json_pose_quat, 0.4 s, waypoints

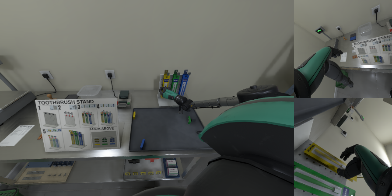R 560 -514 159, 88 -48 6, 48 88 1, 35, tips 15 22 124, 24 72 125, 7 72 125, -10 40 65, -22 39 59. L 459 292 485, 0 1 -100, -100 0 0, 96, tips 15 12 123, 21 -106 124, 4 -106 125, -13 -107 122, -28 -104 102. Base. Head -31 39. Camera 75 -45 602, 66 -41 -63, -52 -85 0
{"right": {"position": [0.560, -0.514, 0.159], "rotation": [0.705, 0.172, 0.665, -0.178], "gripper": 0.035, "thumb": [0.015, 0.022, 0.124], "index": [0.024, 0.072, 0.125], "middle": [0.007, 0.072, 0.125], "ring": [-0.010, 0.040, 0.065], "little": [-0.022, 0.039, 0.059]}, "left": {"position": [0.459, 0.292, 0.485], "rotation": [0.002, -0.708, 0.706, 0.002], "gripper": 0.096, "thumb": [0.015, 0.012, 0.123], "index": [0.021, -0.106, 0.124], "middle": [0.004, -0.106, 0.125], "ring": [-0.013, -0.107, 0.122], "little": [-0.028, -0.104, 0.102]}, "base": [0.000, 0.000, 0.000], "head": [-0.548, 0.680]}

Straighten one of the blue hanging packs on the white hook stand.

{"right": {"position": [0.504, -0.501, 0.161], "rotation": [0.700, 0.157, 0.672, -0.187], "middle": [0.006, 0.072, 0.125], "ring": [-0.010, 0.041, 0.065]}}
